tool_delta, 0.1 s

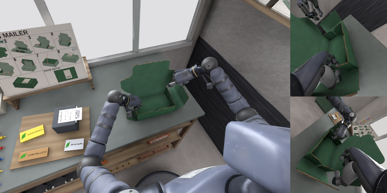R 221 665 569, -14 96 26, -96 -8 -25, 23, tips 16 21 106, 16 73 108, 6 44 75, -10 41 65, -21 40 59. L -8 781 466, -1 100 3, -82 1 -57, 0, tips 14 -37 105, 20 -51 108, 6 -45 63, -10 -43 56, -22 -42 50. Base. Camera 810, 6 81 59, 100 -7 0

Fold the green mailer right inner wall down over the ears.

R500448485484504520504t500497500i500503500m500500500r500500501l500499501 L499501508499501499501t509478487i504519485m500500500r500500500l500500500 B500500500
